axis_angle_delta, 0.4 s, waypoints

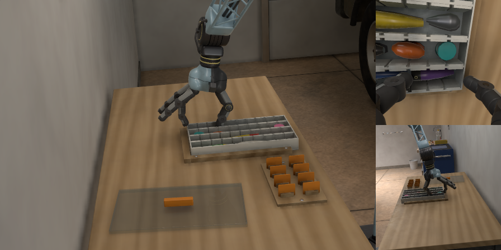R 588 -260 52, 16 -6 -98, 91 -38 18, 81, tips 0 -53 176, 30 125 157, 0 51 178, -30 124 157. Camera 1320 1208 723, -39 -84 -38, -89 45 -7

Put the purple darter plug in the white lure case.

position: 0.3 -0.1 0.1; rotation: -0.84 -0.50 0.21 0.2; gripper: 8.1; thumb: 0.0 0.0 0.0; index: 0.0 0.0 0.0; middle: 0.0 0.0 0.0; ring: 0.0 0.0 0.0
